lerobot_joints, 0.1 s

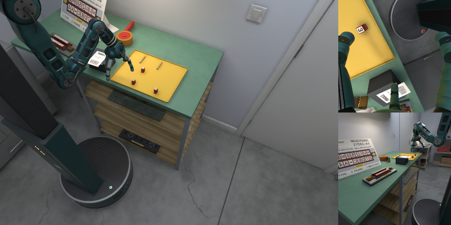R joints 15 -2 131 -24 -104 -156, 326 -113 1031, -16 4 -99, -60 79 12, 148, tips 0 -84 153, 73 42 152, -73 42 152. Torso joints 836. Base. Camera -304 -685 1836, 53 21 -82, 43 -90 5
{"j1.pos": 15.1, "j2.pos": -1.9, "j3.pos": 131.4, "j4.pos": -24.1, "j5.pos": -103.7, "j6.pos": -155.8, "grip.pos": 100, "thumb_x.pos": 0.0, "thumb_y.pos": -84.4, "thumb_z.pos": 152.6, "index_x.pos": 72.7, "index_y.pos": 42.0, "index_z.pos": 152.1, "middle_x.pos": -72.7, "middle_y.pos": 42.0, "middle_z.pos": 152.2, "t1.pos": 836.0, "forward.pos": 0.0, "left.pos": 0.0, "turn_left.pos": 0.0}

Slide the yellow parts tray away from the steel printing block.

{"j1.pos": 28.6, "j2.pos": -4.6, "j3.pos": 131.3, "j4.pos": -20.0, "j5.pos": -95.0, "j6.pos": -161.2, "grip.pos": 100, "thumb_x.pos": 0.0, "thumb_y.pos": -84.3, "thumb_z.pos": 152.6, "index_x.pos": 72.7, "index_y.pos": 42.0, "index_z.pos": 152.2, "middle_x.pos": -72.6, "middle_y.pos": 42.0, "middle_z.pos": 152.3, "t1.pos": 836.0, "forward.pos": 0.0, "left.pos": 0.0, "turn_left.pos": 0.0}
